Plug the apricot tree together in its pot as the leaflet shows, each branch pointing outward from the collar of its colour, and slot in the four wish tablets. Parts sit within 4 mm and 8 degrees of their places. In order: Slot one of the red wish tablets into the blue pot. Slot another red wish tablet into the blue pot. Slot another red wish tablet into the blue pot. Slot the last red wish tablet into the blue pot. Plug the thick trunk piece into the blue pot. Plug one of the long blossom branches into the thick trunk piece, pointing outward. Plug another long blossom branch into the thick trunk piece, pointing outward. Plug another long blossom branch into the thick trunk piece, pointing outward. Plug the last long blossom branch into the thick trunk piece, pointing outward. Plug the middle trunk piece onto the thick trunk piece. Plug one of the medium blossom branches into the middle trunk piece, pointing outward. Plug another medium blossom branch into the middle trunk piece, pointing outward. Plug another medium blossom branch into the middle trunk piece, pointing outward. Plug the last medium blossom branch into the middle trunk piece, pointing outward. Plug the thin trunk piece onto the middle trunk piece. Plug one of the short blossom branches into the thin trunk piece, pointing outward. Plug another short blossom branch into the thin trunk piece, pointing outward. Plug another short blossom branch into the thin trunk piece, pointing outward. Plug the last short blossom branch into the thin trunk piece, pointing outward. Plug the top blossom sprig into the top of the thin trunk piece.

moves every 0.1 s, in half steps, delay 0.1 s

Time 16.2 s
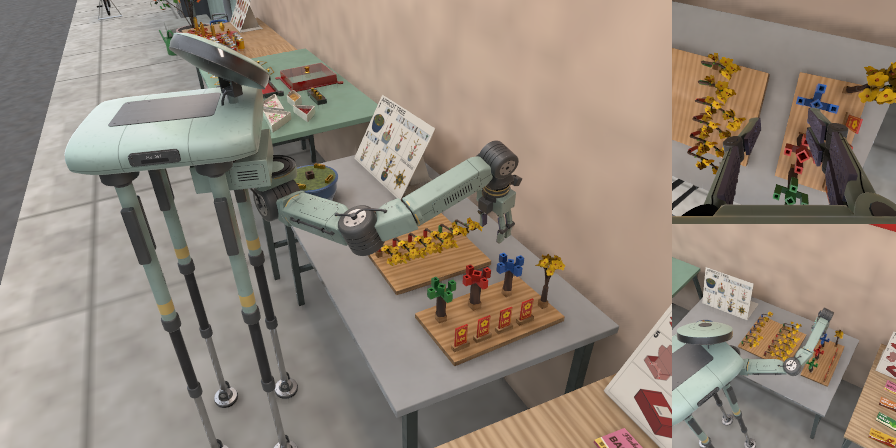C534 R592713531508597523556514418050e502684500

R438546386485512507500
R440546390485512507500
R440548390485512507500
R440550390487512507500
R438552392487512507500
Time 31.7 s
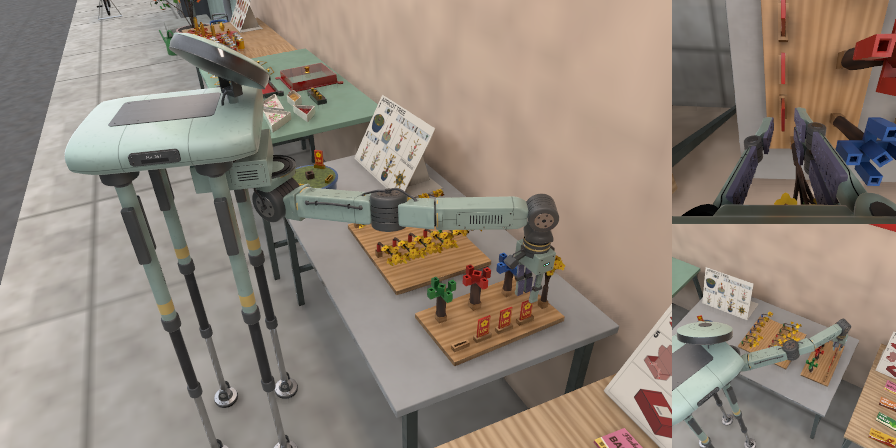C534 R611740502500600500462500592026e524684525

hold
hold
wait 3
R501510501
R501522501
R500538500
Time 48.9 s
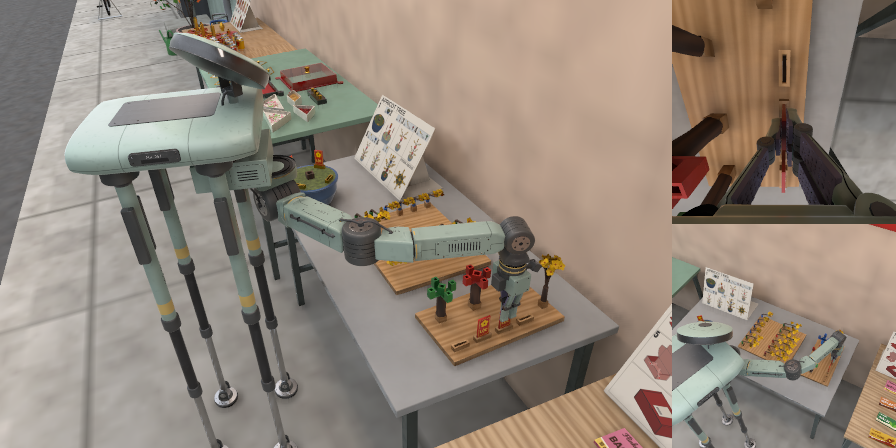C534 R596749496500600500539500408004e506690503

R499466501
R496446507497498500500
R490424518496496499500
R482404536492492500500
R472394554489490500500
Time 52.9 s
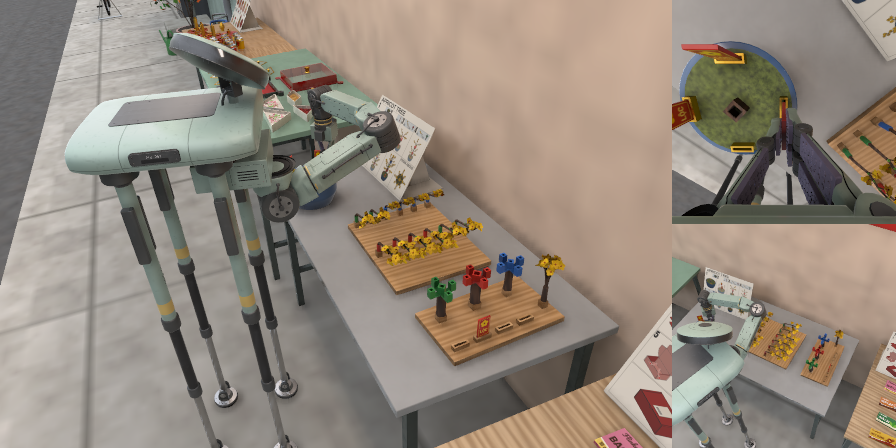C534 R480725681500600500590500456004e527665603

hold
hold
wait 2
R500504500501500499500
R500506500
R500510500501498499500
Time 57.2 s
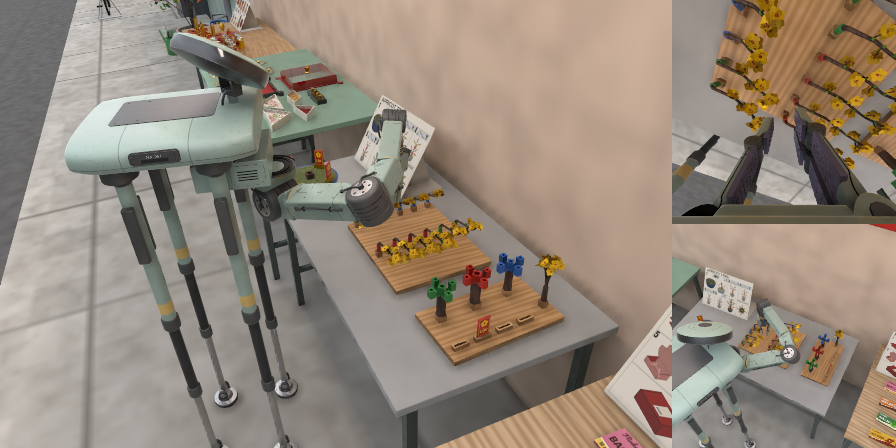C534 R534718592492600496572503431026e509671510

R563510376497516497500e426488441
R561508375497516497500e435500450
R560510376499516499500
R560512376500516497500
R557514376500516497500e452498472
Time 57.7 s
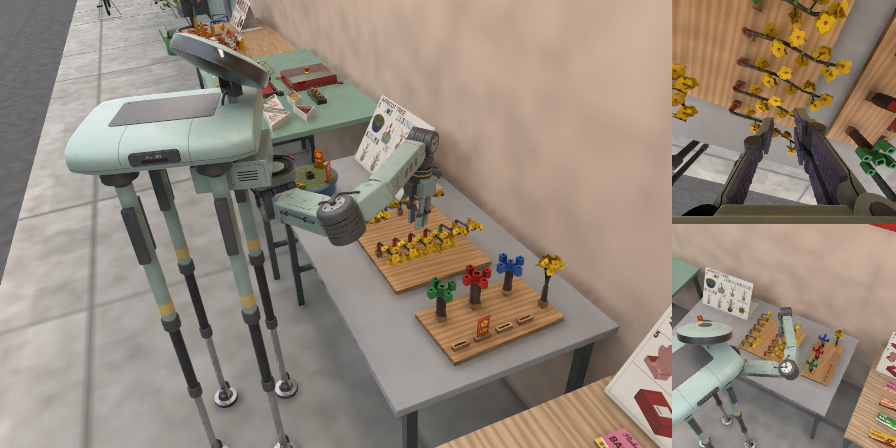C534 R550720560493600497562502421026e493672497

R557514371499516496500e453484479
R557514371499514496500
R557518371500514494500
R555522375500514494500
R554526374500516494500
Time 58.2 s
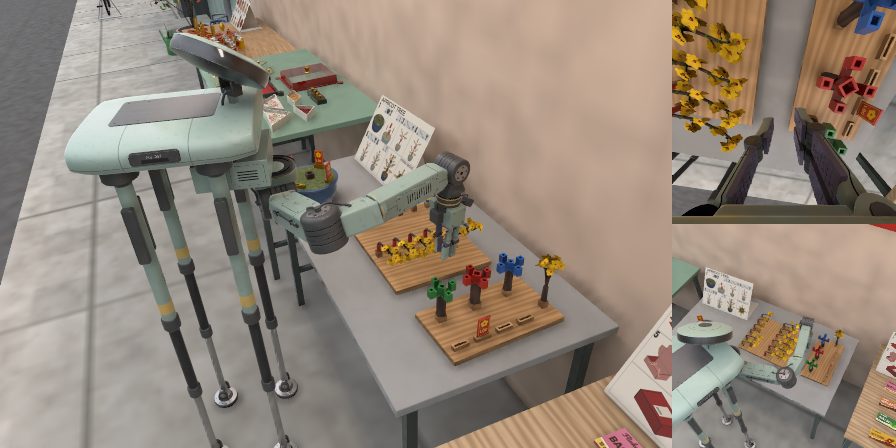C534 R564725527495600499551502414026e484673492

R555530378500514494500
R554536379500514494500
R553542386500512494500
R549546396499510496500
R539546420499508496500
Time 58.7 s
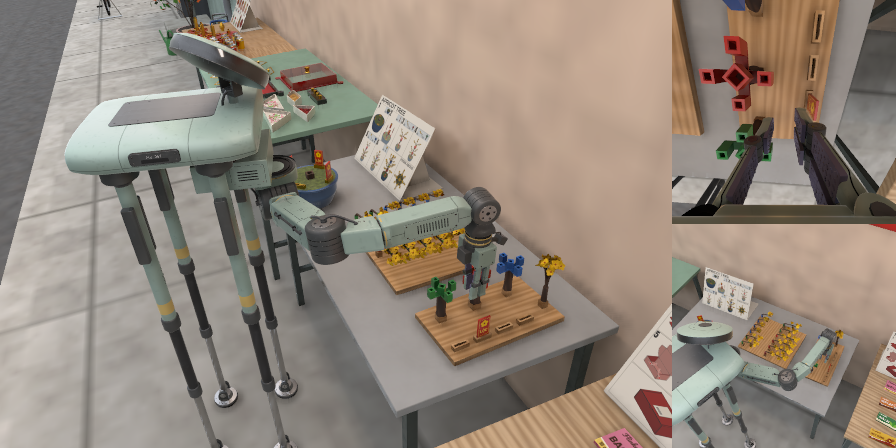C534 R577734496498600501540501408026e488680492

R525538452
R513528479
hold
R504504501
hold
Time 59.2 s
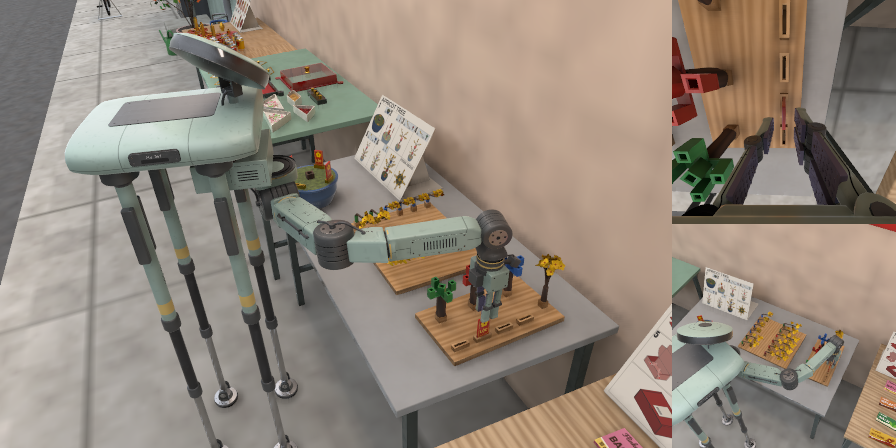C534 R580740489499600500538500408026e490684493

hold
hold
R501510501
R501520501500502500500
R501538501
R500546500500502497500
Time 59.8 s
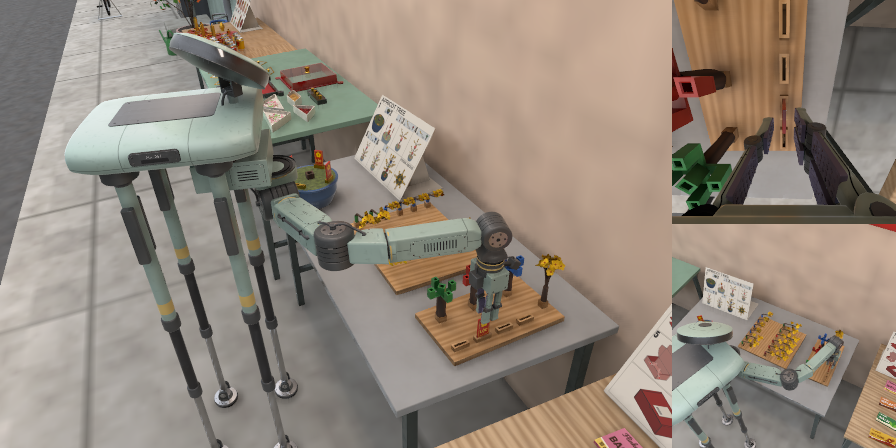C534 R580744490500600500538500407026e490686493

R500542500
R501526499
R500514500
hold
hold
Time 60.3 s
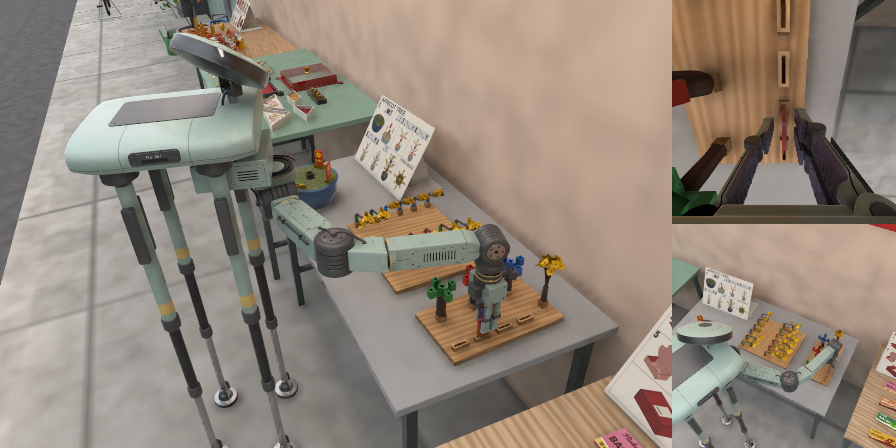C534 R580750490501600500537500407026e490689492

R500498500500500500474
hold
hold
hold
hold
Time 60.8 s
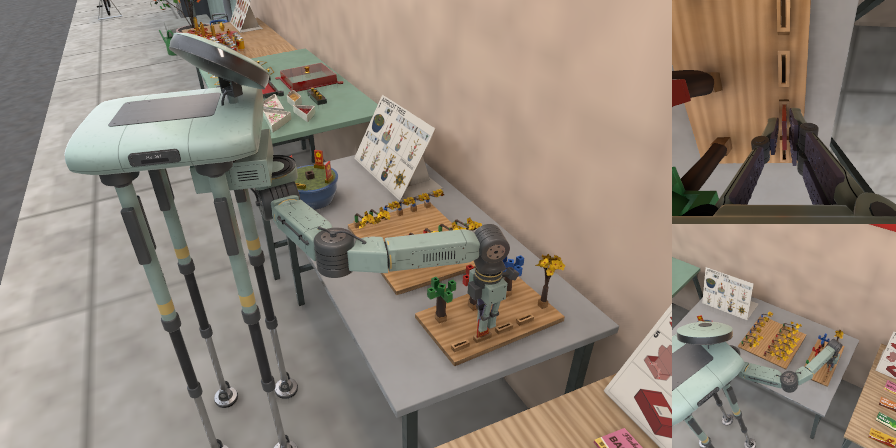C534 R580750490501600500537500407005e490689492

hold
hold
hold
hold
hold
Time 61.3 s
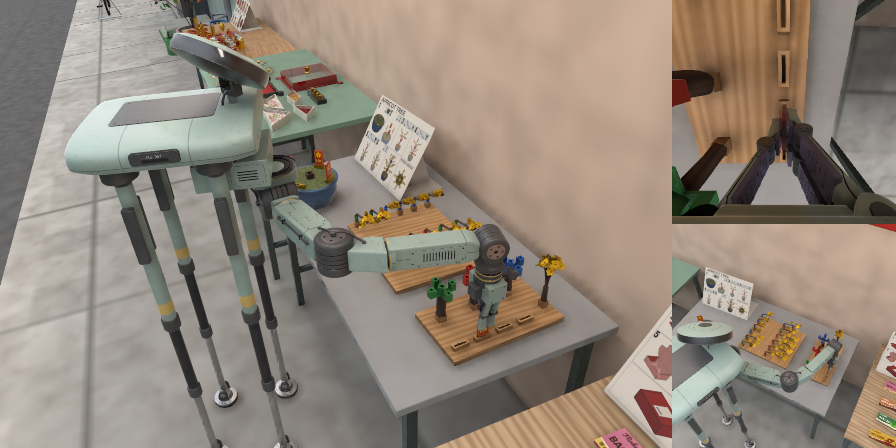C534 R580750490501600500537500407004e490689492

R500492500
R500484500
R500474500
R499466501499498501500
R494448511499494501500
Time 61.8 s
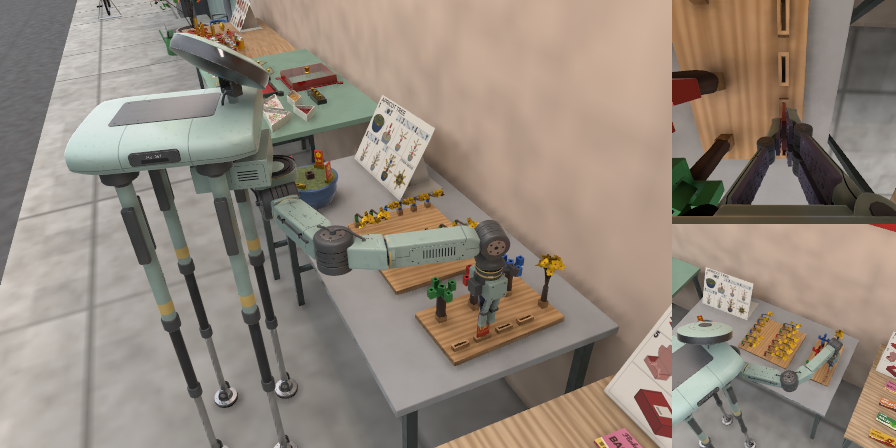C534 R580745490500600500538500407004e490686492

R488430527497486503500
R474412550494476503500
R465402570494468503500
R457406587494464503500
R451416595496462504500
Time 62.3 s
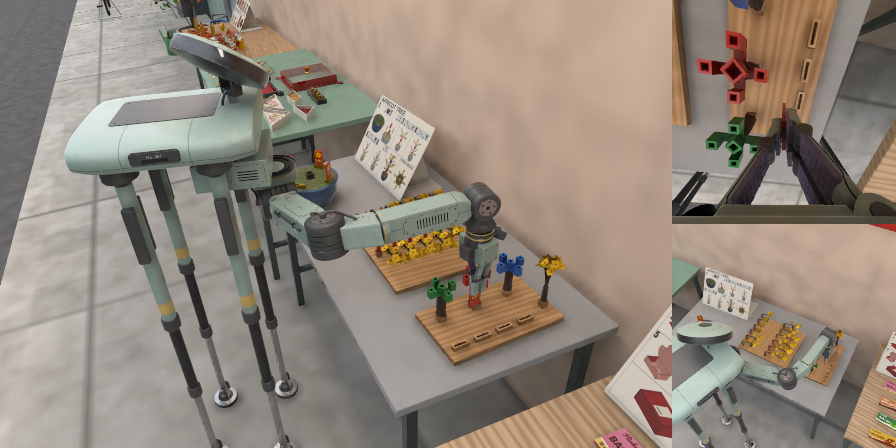C534 R573723504500600495557496418004e485674492

R446434604497460506500
R439446614499458507500
R436462617499460507500
R437472618500460506500
R433482622501458507500
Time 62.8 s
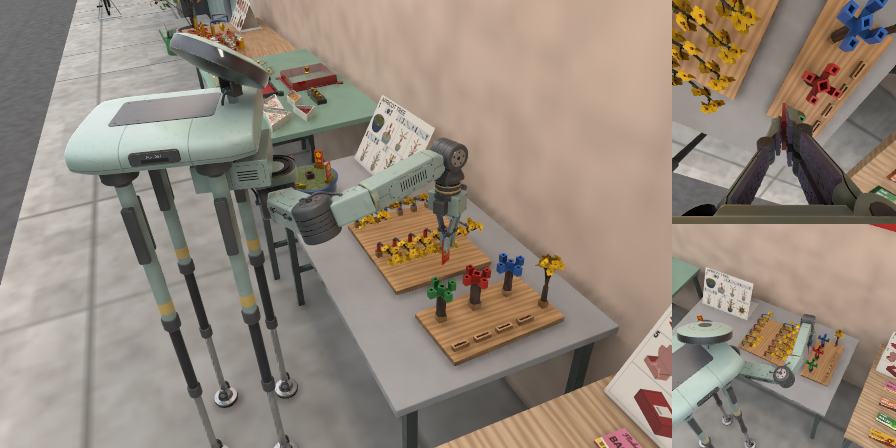C534 R558710532499600491582496443004e481665494

R430490622501458507500
R430498622503458506500
R430502619503460506500
R426504621503460506500
R425506622501460504500
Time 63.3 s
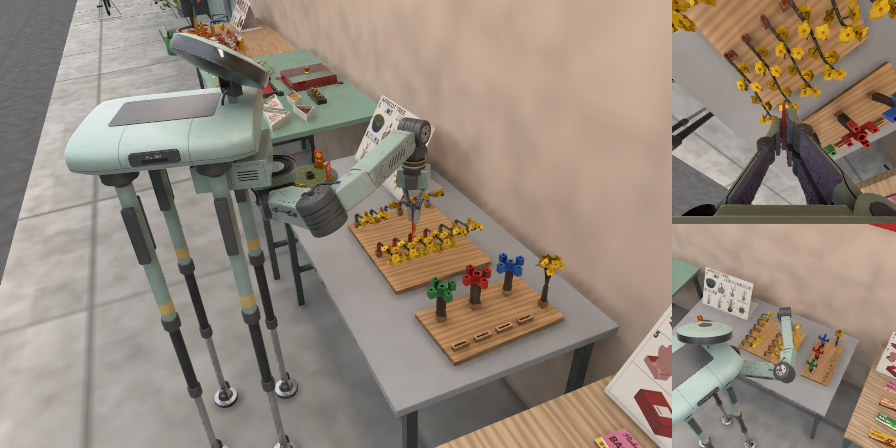C534 R540709562498600490597499476004e486662497

R425510619501458504500
R425510617503458506500
R422510619504458504500
R420512618504458504500
R418512615504458504500e576490574
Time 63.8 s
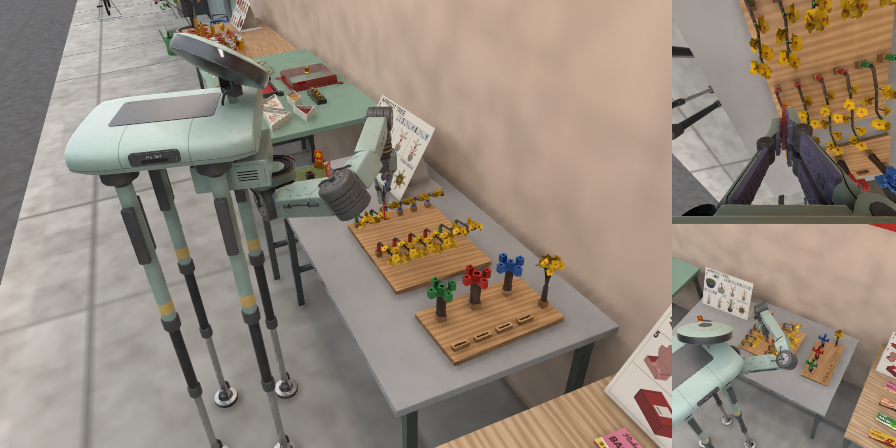C534 R520712592499600490599502513004e502658510

R418512612504460504500e593514588
R415512615506458503500e594516607
R415512612506458503500e590520619
R412512610506460503500e580520635
R410514608506462503500e562508642
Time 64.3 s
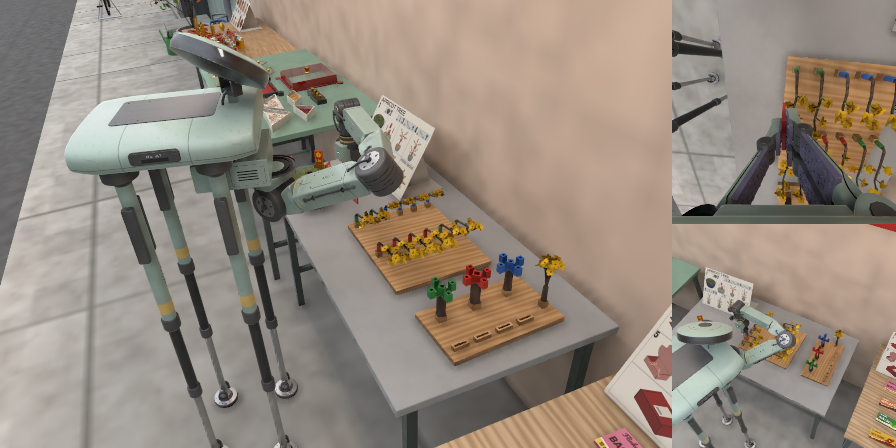C534 R499715620501600493588503548004e524660538

R409514610506460503500e554516657
R408512608506462503500e540520662
R406514607507462504500e521516661
R405516605507462504500
R402514606506464503500e492522663
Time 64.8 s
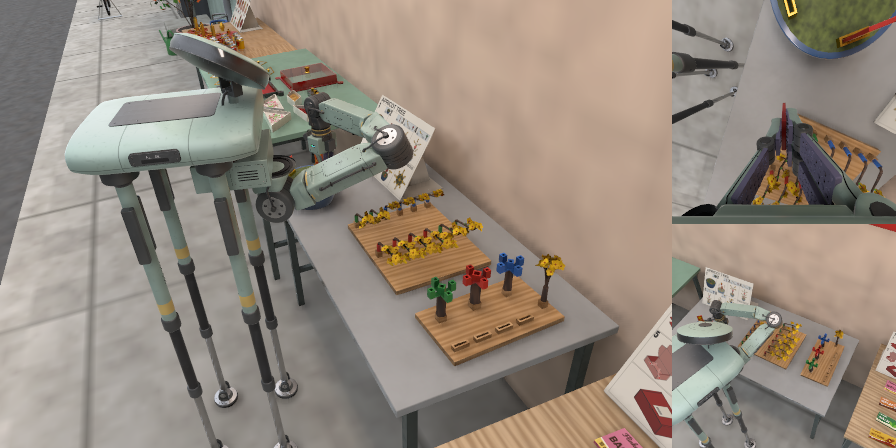C534 R475718647501600496566502575004e531662579

R405516603506466503500e480534657
R409518596506468503500e470528639
R419520586506472503500
R440520561504480501500
R465520538504488501500
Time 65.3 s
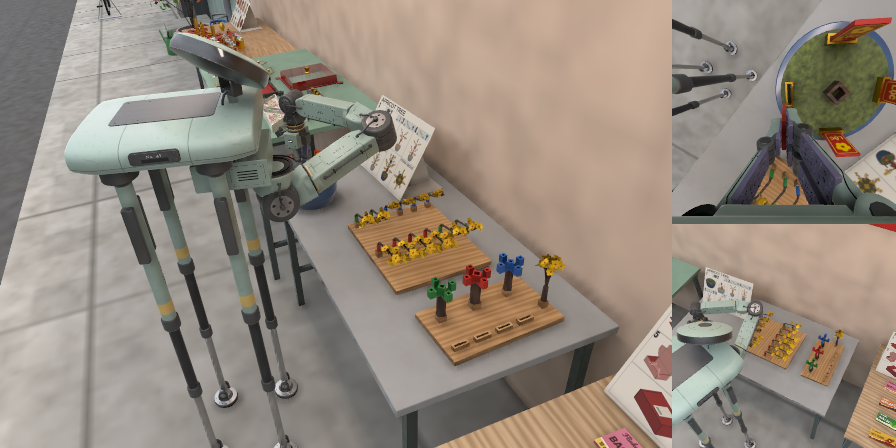C534 R454723669501600499545501589004e523666612

R486512517
hold
R499500501
hold
hold
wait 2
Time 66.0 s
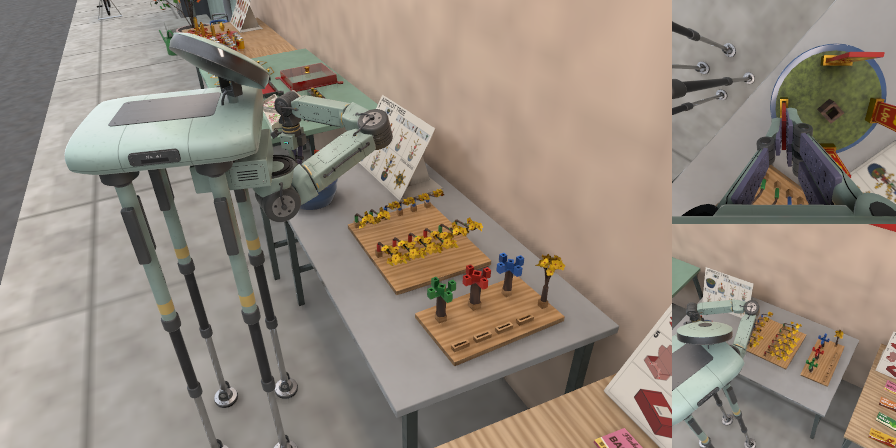C534 R452724671500600501543500590004e523667614

R500502500
R501506501499500501500
R501510501
R499512501
R499514501
R500516500
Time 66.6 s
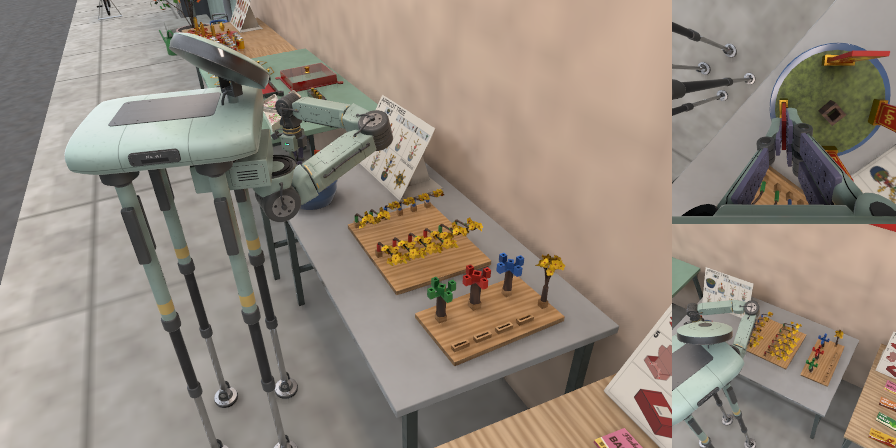C534 R452727671499600500543500590004e523669614

R500518500
R500518500
R500510500
hold
hold
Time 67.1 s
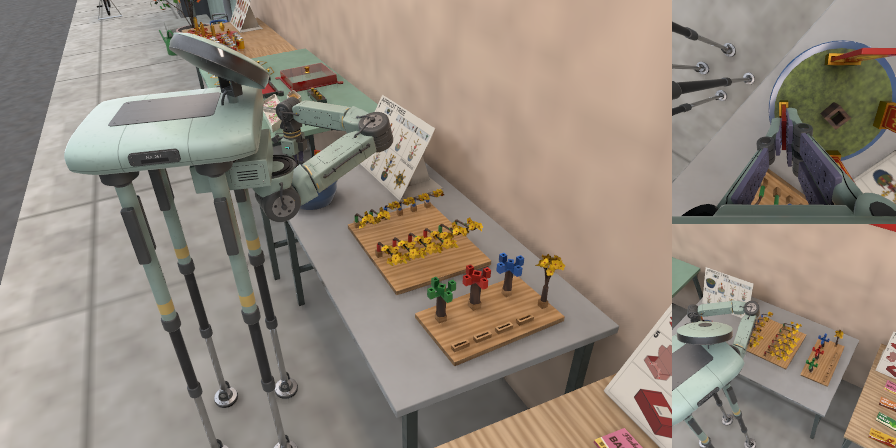C534 R452729671499600500543500590004e523670614

R500504500500500500520
hold
hold
hold
hold
hold
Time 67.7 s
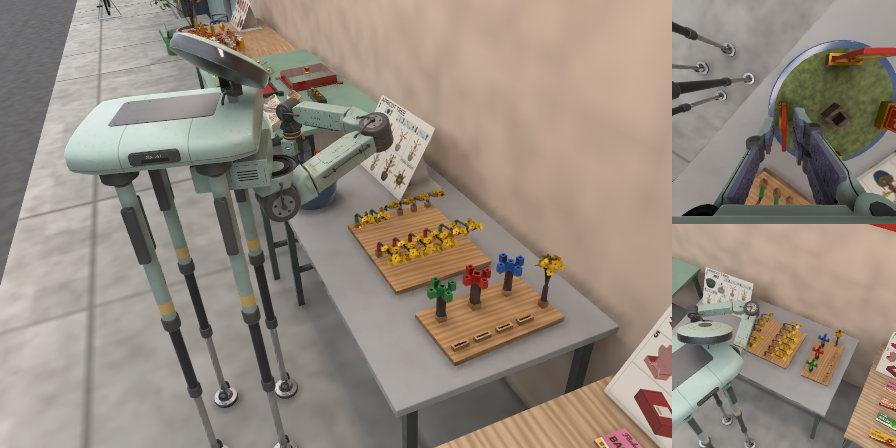C534 R452730671499600500543500590026e523670614

R500492500
R500482500
R500468500
R500456500
R508456491500502500540
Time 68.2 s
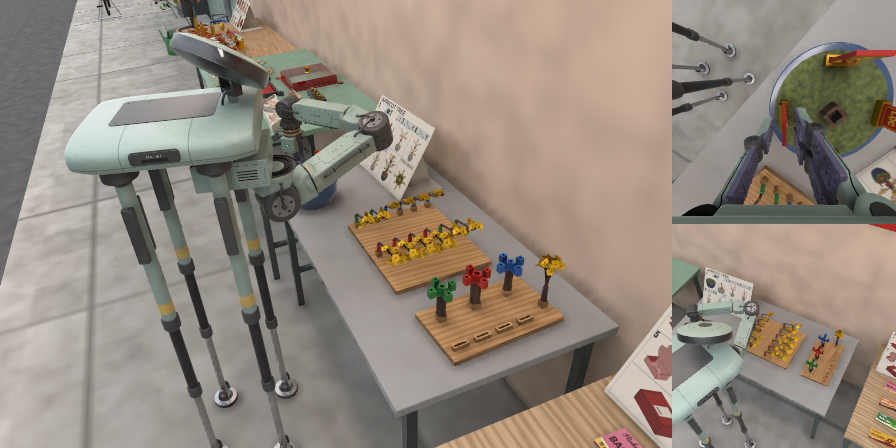C534 R452725671499600500543500590026e523667614

R521464481500508500540
R544476461497516500540
R569484439496526499540
R588492421496534499540
R597496413494540500540
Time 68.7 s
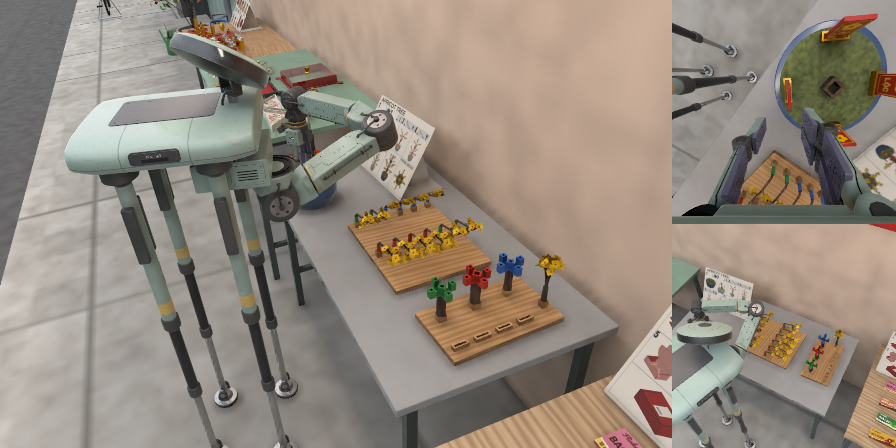C534 R463718661500600499556501583054e529665596

R598500409494542500540
R601500403494544500532
R598502403494544500500
R600502402494544500500e494524354
R597504404494544500500e483526363
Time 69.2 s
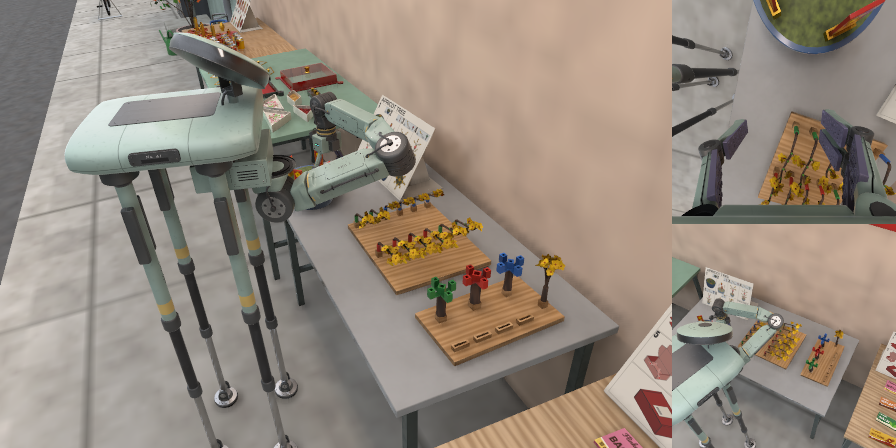C534 R488718638498600496583504556098e533669558

R597504402494546500500e469520363
R595504400494546500500e446490360
R594504399496546499500e435486372
R592504397496548499500e434498385
R591506396497548500500
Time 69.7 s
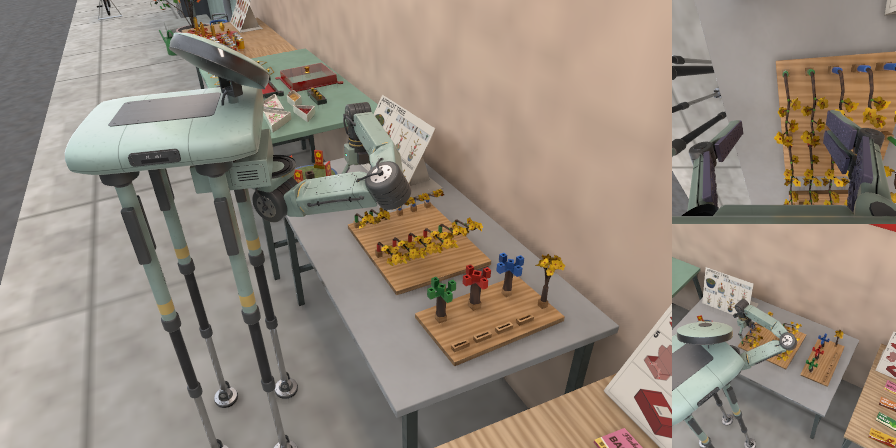C534 R512719612495600494598506519100e520671524

R591506396497548500500e426490410
R587504397497546497500e423476424
R588502393499548496500e427486434
R585504393500548497500
R585506390500548497500
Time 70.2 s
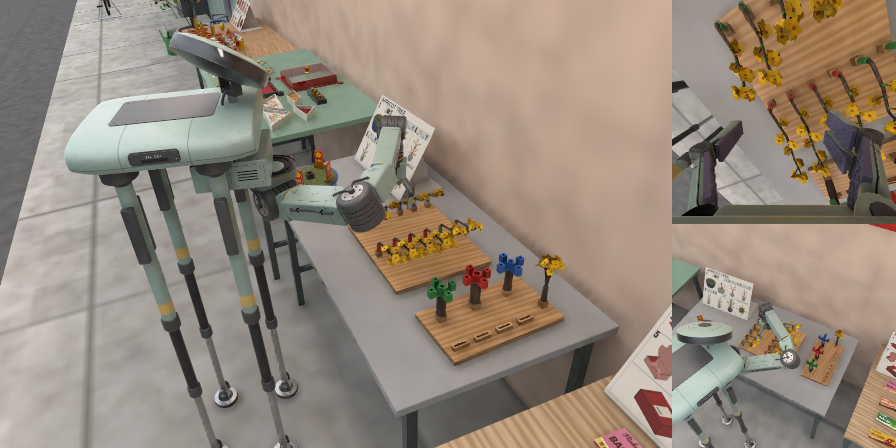C534 R535720586493600496597505477100e502670504

R584506392499546496500
R581506392499546496500
R581508389499546496500
R581510389500546494500
R580510390500546494500
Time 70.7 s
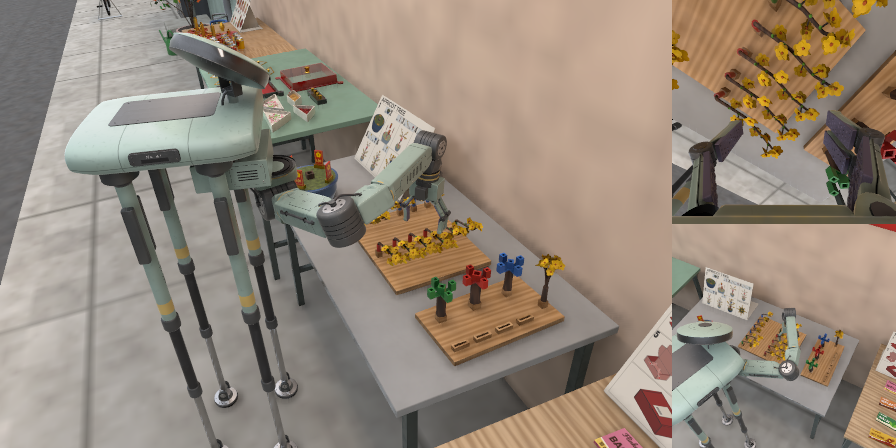C534 R556721557494600499579504439100e493673497

R578510389500546494500
R578512389497544494500
R574514396497542494500
R570520403497540494500
R554524425500530494500
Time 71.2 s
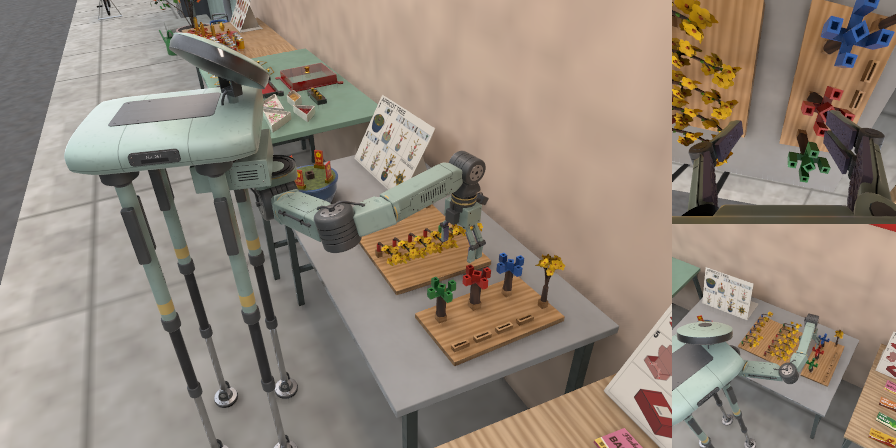C534 R575724529497600501549502413100e494675497

R535526453499518496500
R518522479497510497500
hold
hold
hold
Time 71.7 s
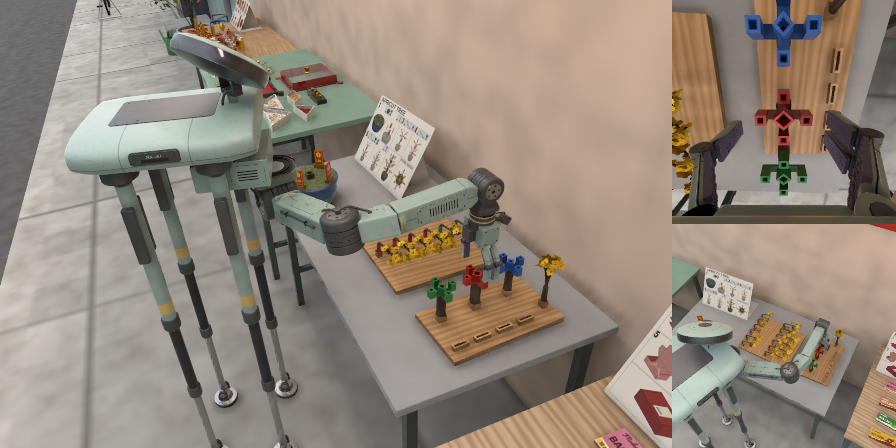C534 R582729520499600500538500407100e495677497

hold
hold
R500508500501498499500
R500518500
R500532500
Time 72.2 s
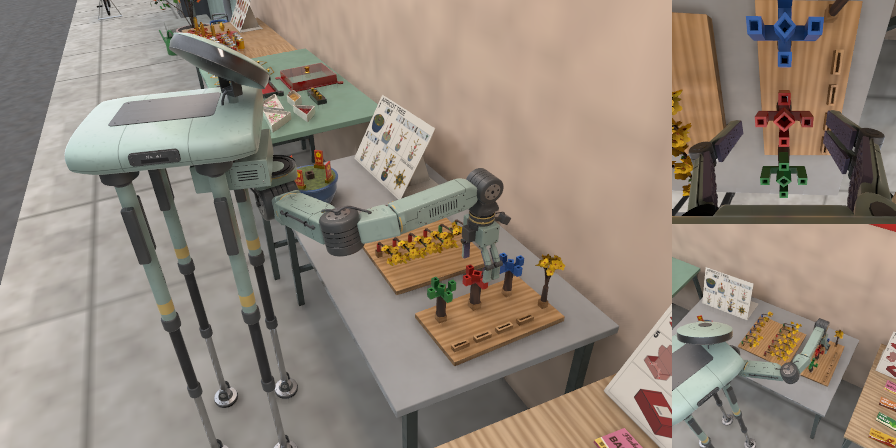C534 R582731520500600500539500408100e495678497

R500540500
R500536500
R500524500
R500512500
hold
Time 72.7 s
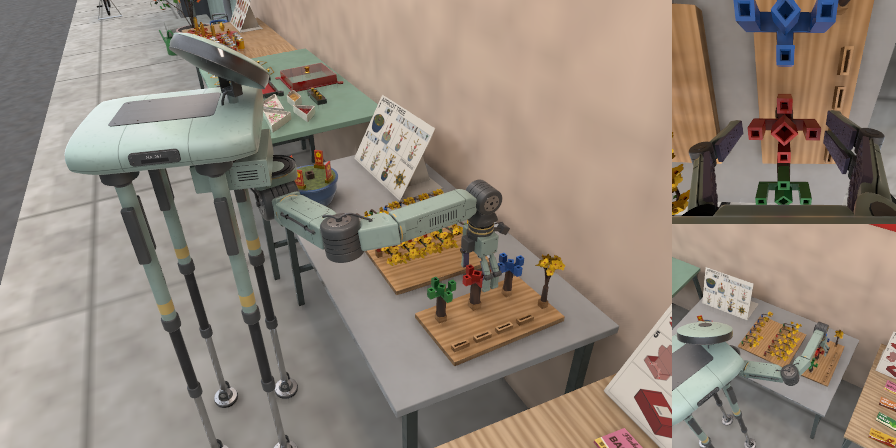C534 R582738520500600500539500408100e495682496

hold
R500500500500500500460
R500500500500500500460
R500500500500500500460
R500500500500500500460
R500500500500500500460
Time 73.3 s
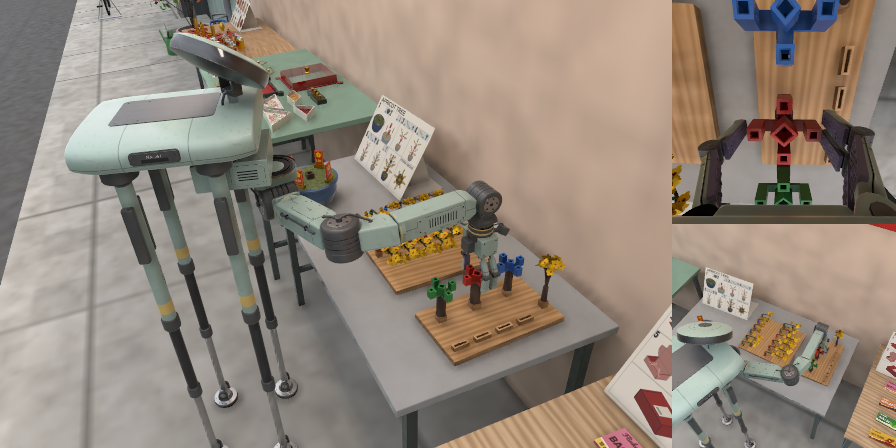C534 R582738520500600500539500408082e495682496

R500500500500500500460
R500500500500500500490
R500500500500500500490
R500500500500500500490
hold
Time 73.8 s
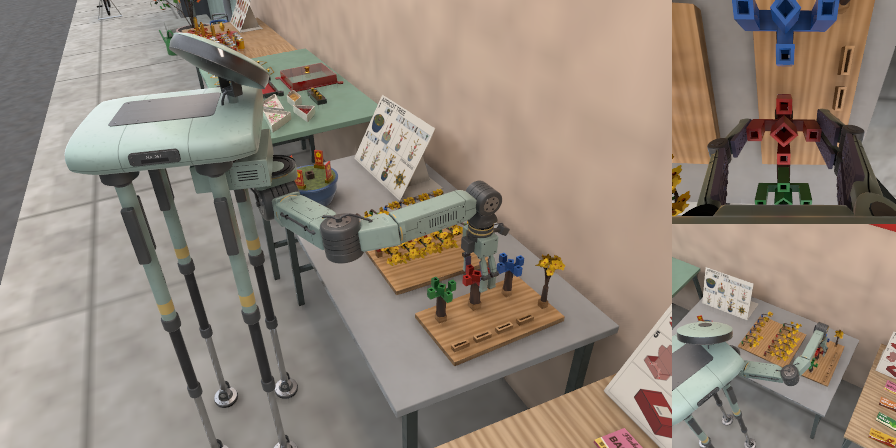C534 R582738520500600500539500408079e495682496

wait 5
R500488500
R500474500
R500458500
R497450503
R489444514500496503500
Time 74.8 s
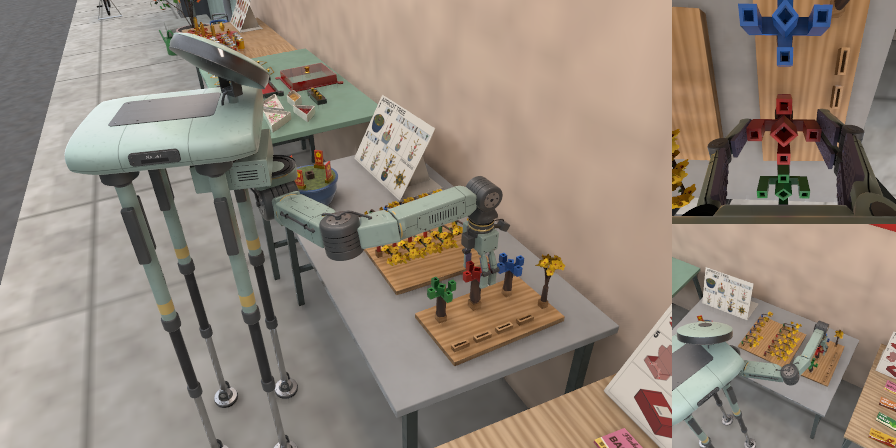C534 R582732520500600500539500408079e495678496

R476448530499490504500
R455440554497484506500
R440438573497478509500
R431438587499474510500
R427442597497472511500
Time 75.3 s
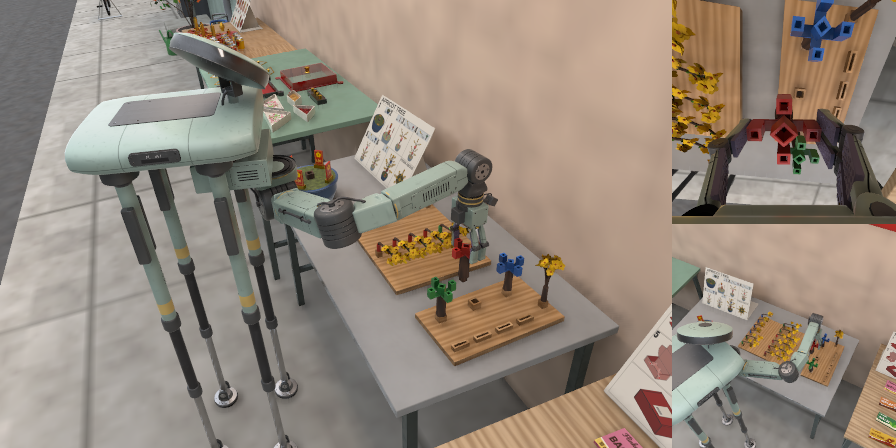C534 R572717532496600498550500413079e492669498

R425450602497472511500
R426454607497470509500
R429462607500470508500
R429470610500470508500
R429476610500470508500
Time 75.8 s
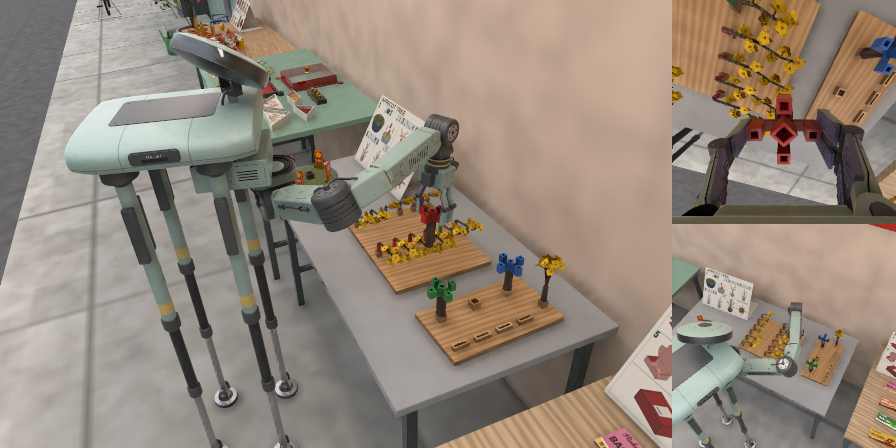C534 R553705558490599494571502429079e494661503

R427480614500470506500
R426484615503470506500
R426490615503470506500
R426494615503470506500
R425496614503470506500
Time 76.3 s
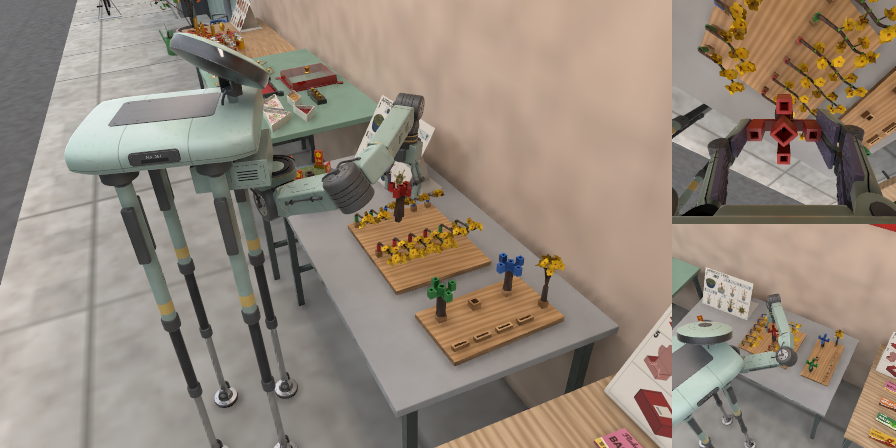C534 R534701587488599491587505450079e504655514

R423498615504470504500e554488570
R425498614504470504500e570512580
R425498614504470504500e570514591
R423500612504472504500e557500598
R422500608506472503500e556508608
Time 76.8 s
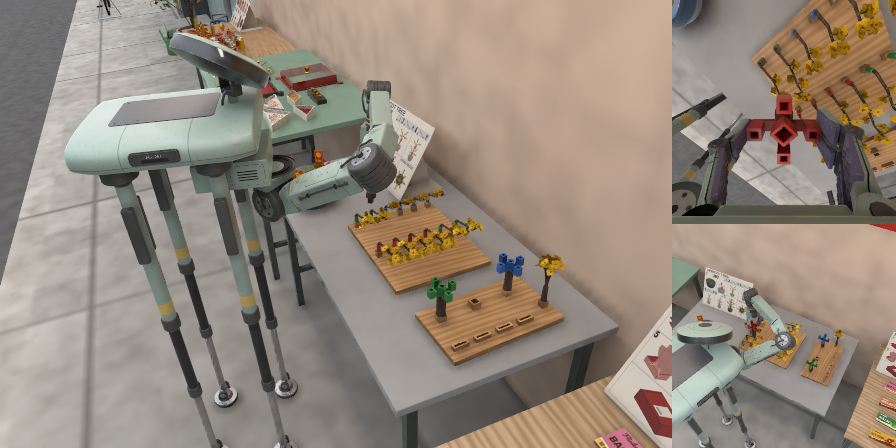C534 R515701616488599489596509475079e519654536

R418500612506472503500e555516618
R418502612506472503500e541508624
R418502612507474501500e534518634
R416502608509476503500e524518633
R419504605509476503500e507508627
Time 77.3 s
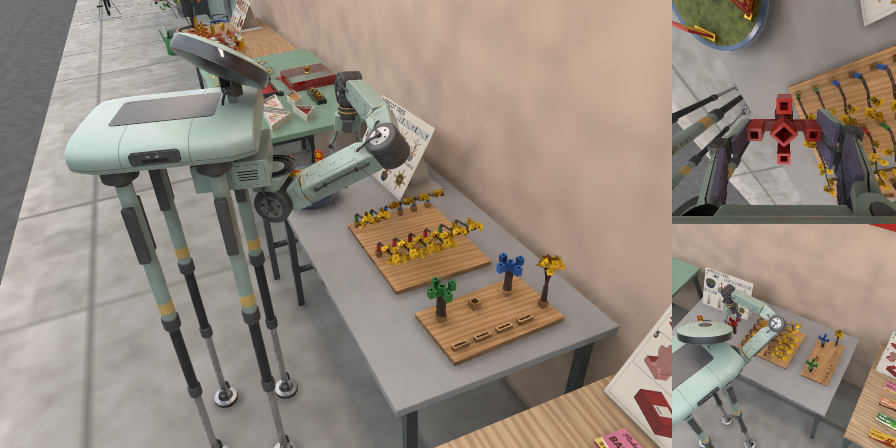C534 R494701644489599490599511499079e529657569

R423504610508476500500
R425506614510476498500e481500627
R435508618510478496500e480524632
R445512622511478494500e470526630
R459516616511478491500e461516611
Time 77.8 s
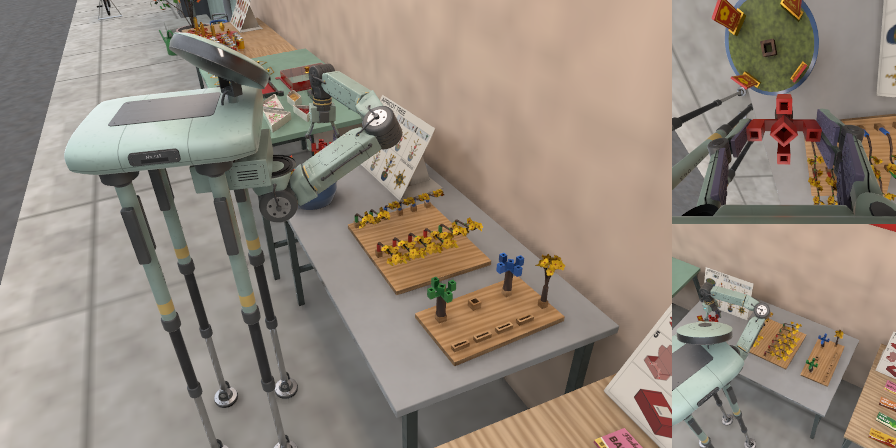C534 R475702672492600494597509521079e524659603

R471516606511480489500
R482516575510486490500
R488516547507492493500
R495510520
hold
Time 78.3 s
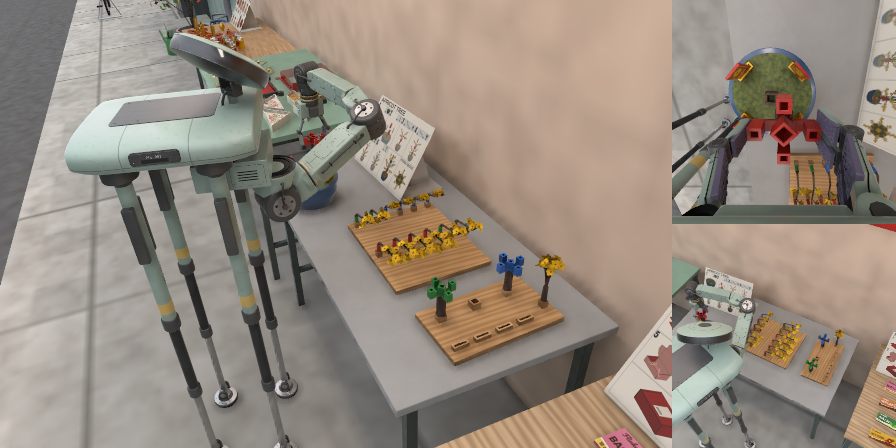C534 R469707692500600500594500534079e517660617

hold
R503500500
hold
hold
hold
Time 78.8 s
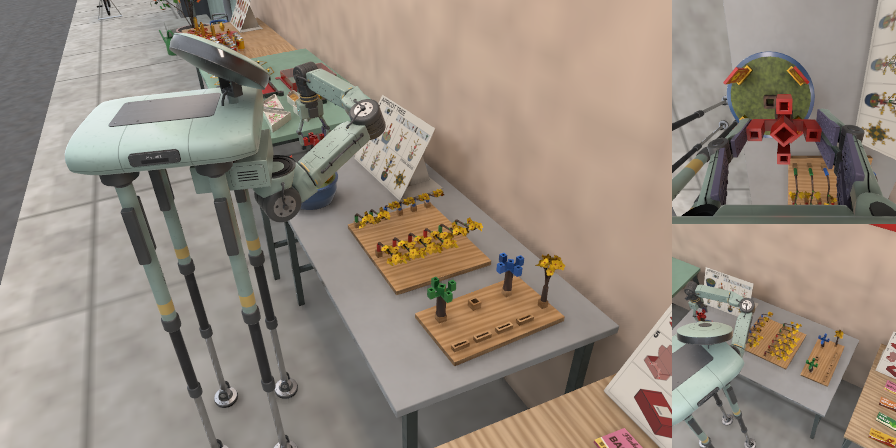C534 R469707692500600500594500534079e517660617

R487502496
R477504492
R467510488
R469514486
R476518490
R487516496
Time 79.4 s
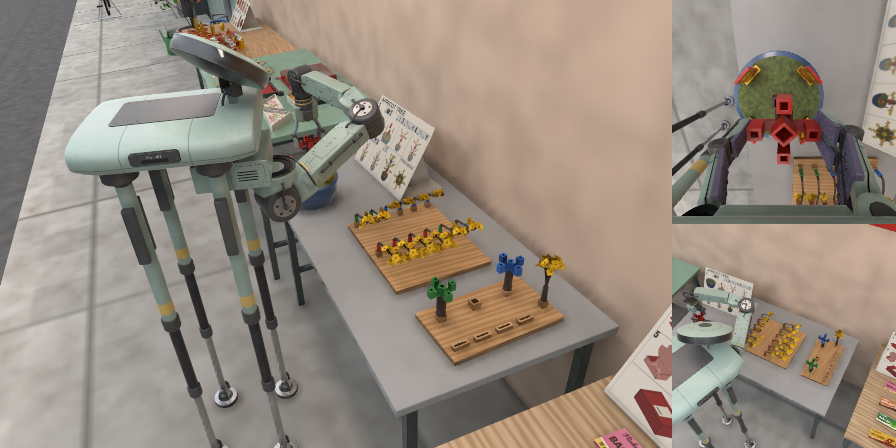C534 R463709690500600500594500534079e517660618

R494512497
R499508499
R500510500
R500512500
R500518500
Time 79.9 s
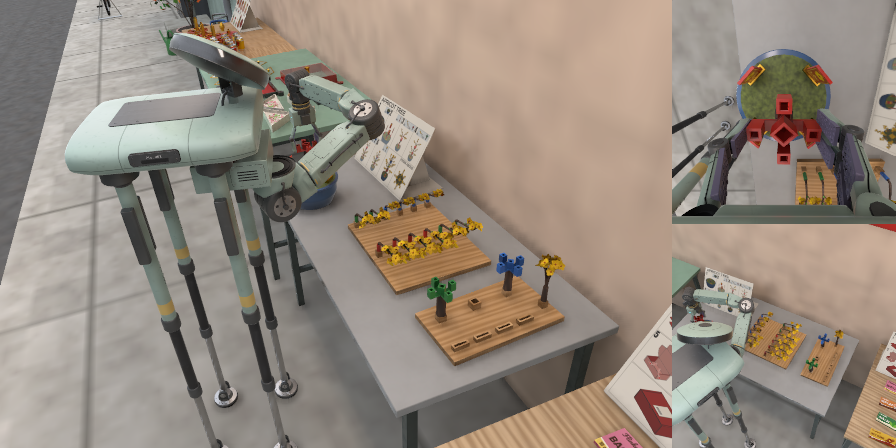C534 R462712690500600500594500534079e517662618

R500522500
R500524500
R500520500
R500512500
hold
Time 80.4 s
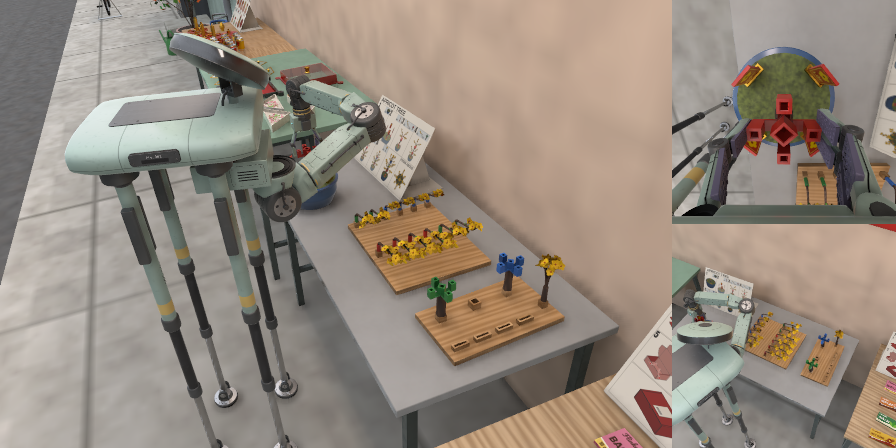C534 R462717690500600500594500534079e518663619

hold
R500506500500500500521
hold
hold
hold
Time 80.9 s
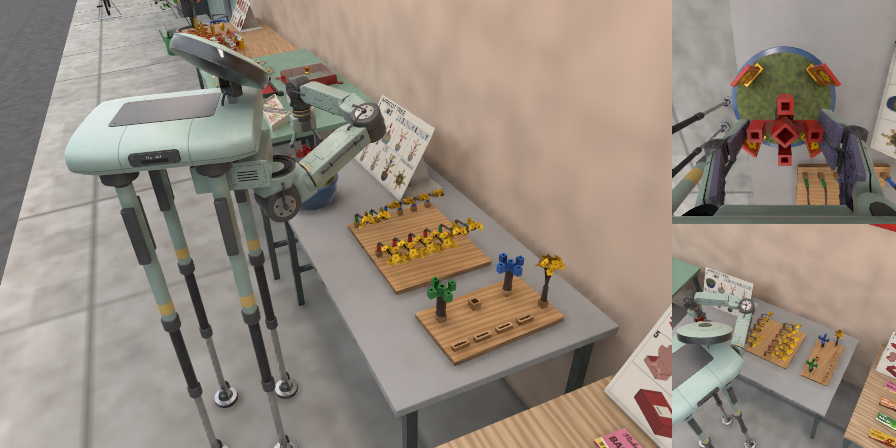C534 R462718690500600500594500534091e518664619

hold
hold
R500494500
R500484500
R500472500
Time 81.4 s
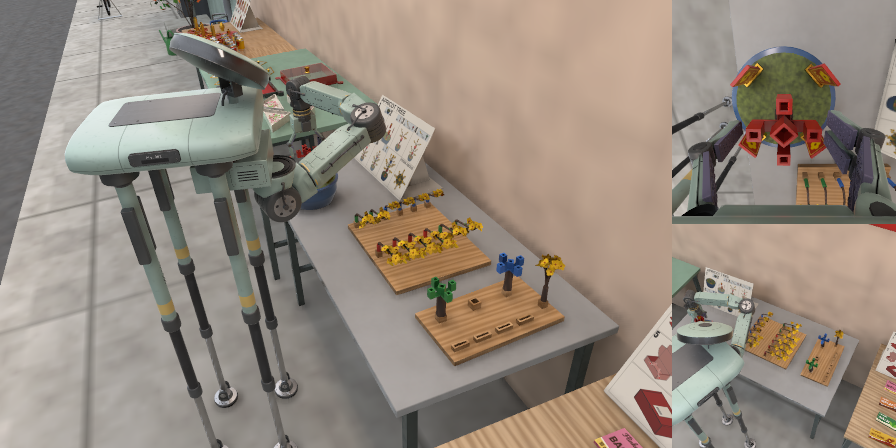C534 R462717690500600501594500534100e518663619

R500464500
R507464493
R517470483
R536480466500498500500
R559492443500496503500
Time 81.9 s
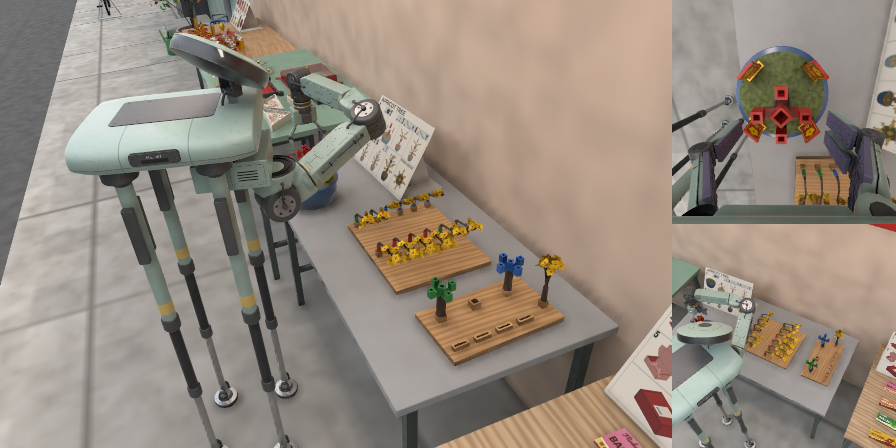C534 R465709686500600501594500534100e519660614

R577504424500494503500
R588510413497496503500
R591512410496496501460e549530391
R591516410496496501460e541536389
R590518409499498501460e532538385
